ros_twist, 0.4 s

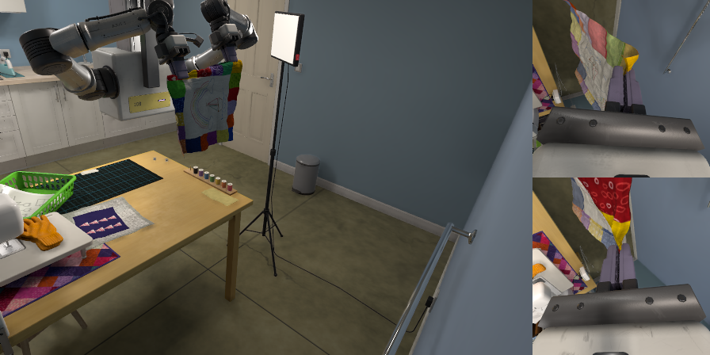R 543 -190 745, 49 1 -87, 87 0 49, 2. L 539 31 780, 50 0 -86, 86 1 50, 2. Base. Camera 1362 -839 946, -52 72 -46, 78 62 9

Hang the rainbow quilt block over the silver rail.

right_twist: {linear: {x: 0.000, y: 0.000, z: 0.000}, angular: {x: 0.00, y: 0.00, z: 0.00}}
right_gripper: {position: 0.000}
left_twist: {linear: {x: 0.000, y: 0.000, z: 0.000}, angular: {x: 0.00, y: 0.00, z: 0.00}}
left_gripper: {position: 0.000}
cmd_vel: {linear: {x: 0.330, y: 0.002}, angular: {z: -0.003}}
